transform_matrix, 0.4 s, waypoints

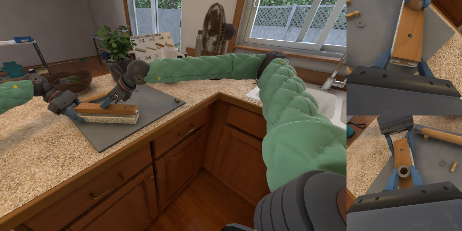R 738 -112 92, 46 62 -64, 80 -60 0, 32. L 803 -22 28, -45 -60 -66, -80 59 0, 65. Base. Camera 137 -51 404, 68 -46 -57, -55 -83 0
right matrix: 0.382 0.803 0.458 0.738 0.515 -0.596 0.616 -0.112 0.768 0.000 -0.641 0.092; gripper: 0.032
left matrix: -0.391 -0.805 -0.447 0.803 -0.531 0.594 -0.604 -0.022 0.751 0.001 -0.660 0.028; gripper: 0.065
base: 0.000 0.000 0.000

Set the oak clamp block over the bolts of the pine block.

right matrix: 0.380 0.803 0.458 0.738 0.514 -0.596 0.617 -0.112 0.768 0.001 -0.640 0.082; gripper: 0.022
left matrix: -0.387 -0.805 -0.449 0.803 -0.528 0.593 -0.608 -0.023 0.756 0.002 -0.655 0.028; gripper: 0.055
